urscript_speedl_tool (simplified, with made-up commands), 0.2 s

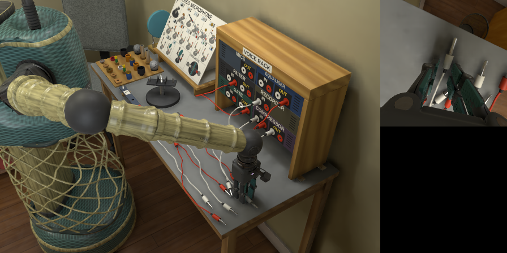R 156 1008 834, 0 100 -1, -80 0 -60, 28. Camera 1827, -2 65 76, 100 3 0

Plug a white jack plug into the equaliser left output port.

speedl(in_tool([-0.001, -0.002, 0.002, -0.01, 0.01, 0.00]), a=5)
rq_move(254)
